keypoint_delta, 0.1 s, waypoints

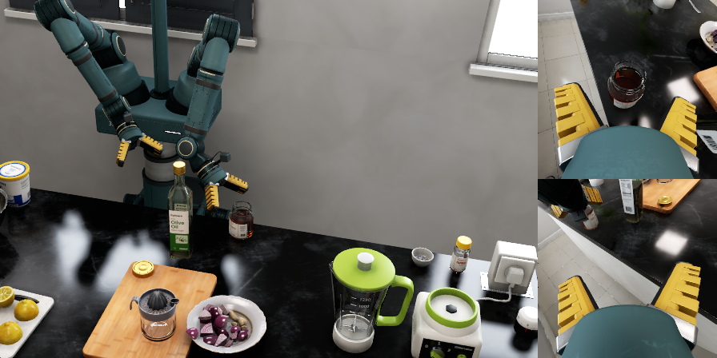R -329 1124 1781, 49 47 -73, -83 1 -55, 87. L -50 1149 1617, 64 57 -51, -63 1 -78, 87. Camera 1245, 3 55 83, 100 -5 0

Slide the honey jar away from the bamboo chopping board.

R499501500499498499508498501 L522529484495502496502501502
